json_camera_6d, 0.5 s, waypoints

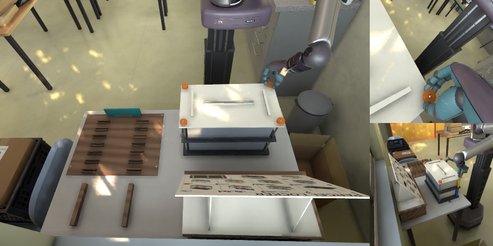R 359 -166 903, 6 58 82, -50 -69 52, 18, tips 13 29 124, 25 60 125, 7 63 125, -10 43 56, -22 42 51. Base. Camera 917, -6 -57 -82
{"arm": {"position": [0.359, -0.166, 0.903], "rotation": [-0.863, 0.440, -0.250, -0.503, -0.690, 0.521], "gripper": 0.018, "thumb": [0.013, 0.029, 0.124], "index": [0.025, 0.060, 0.125], "middle": [0.007, 0.063, 0.125], "ring": [-0.010, 0.043, 0.056], "little": [-0.022, 0.042, 0.051]}, "base": [0.000, 0.000, 0.000]}

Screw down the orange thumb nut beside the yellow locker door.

{"arm": {"position": [0.359, -0.166, 0.903], "rotation": [-0.890, 0.401, -0.218, -0.453, -0.714, 0.534], "gripper": 0.001, "thumb": [0.019, 0.062, 0.110], "index": [0.021, 0.044, 0.118], "middle": [0.005, 0.043, 0.115], "ring": [-0.010, 0.043, 0.056], "little": [-0.021, 0.041, 0.051]}, "base": [0.000, 0.000, 0.000]}
